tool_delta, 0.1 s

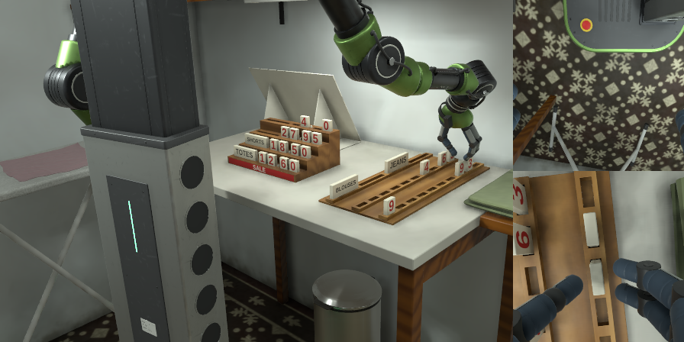R 538 459 1378, 25 95 16, 65 -4 -76, 25, tips 0 -22 145, 12 21 147, -12 21 146. L -293 625 1293, 2 100 2, -67 2 -74, 126, tips 0 75 145, 12 -74 147, -12 -74 147. Base. Camera 1398, -2 33 94, 100 7 0

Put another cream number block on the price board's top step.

R497500509500500500501t500501500i500500500m500499500 B500500500
